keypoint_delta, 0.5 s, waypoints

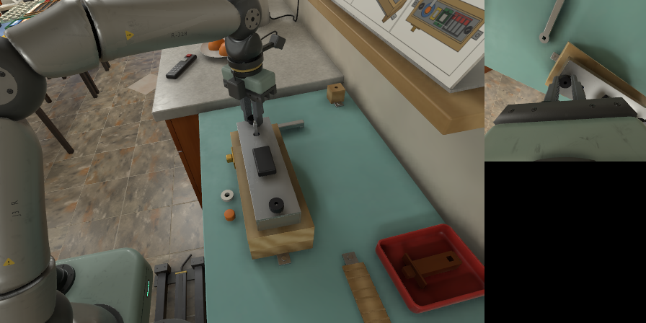R -27 392 519, 0 100 0, 71 0 -71, 22. Camera 524, -10 71 70, 99 13 0

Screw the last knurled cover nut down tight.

R499500500544500500459500498
